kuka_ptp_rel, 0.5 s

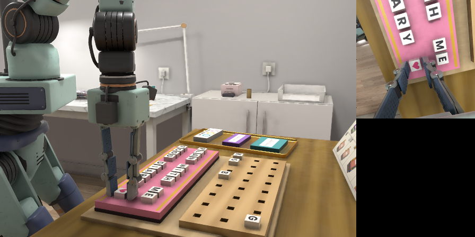R joints 25 46 -35 112 44 37 25, 303 -360 52, 0 1 -100, 92 -40 0, 31. Torso joints 391. Base. Camera 385 -993 307, 4 98 -20, 100 -4 0

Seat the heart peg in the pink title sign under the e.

PTP_REL {A1 -1.67, A2 -2.47, A3 -2.15, A4 0.38, A5 -2.16, A6 2.15, A7 1.70}
